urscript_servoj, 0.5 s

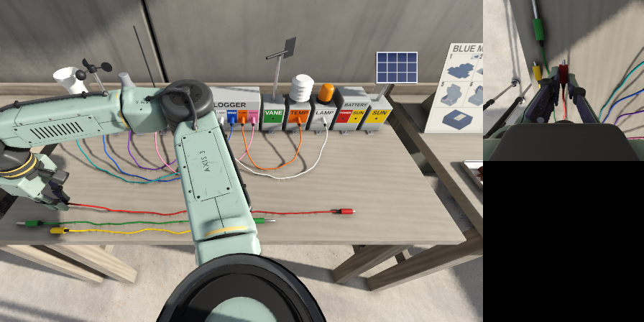R joints -10 97 -90 95 95 -85 20, 513 478 60, 1 9 -100, 100 -8 0, 13. Torso joints 619. Base. Head 0 50. Camera 232 0 563, 64 0 -77, 0 -100 0
servoj([-0.1799, 1.6960, -1.5665, 1.6542, 1.6641, -1.4770, 0.3489])
rq_move(227)
set_torso([0.619])
set_base([0.000, 0.000, 0.0000])
set_head([-0.0016, 0.8796])

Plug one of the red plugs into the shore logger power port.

servoj([0.0462, 1.7634, -1.5123, 1.7585, 1.7200, -1.5204, 0.6196])
rq_move(255)
set_torso([0.617])
set_base([0.000, 0.000, 0.0001])
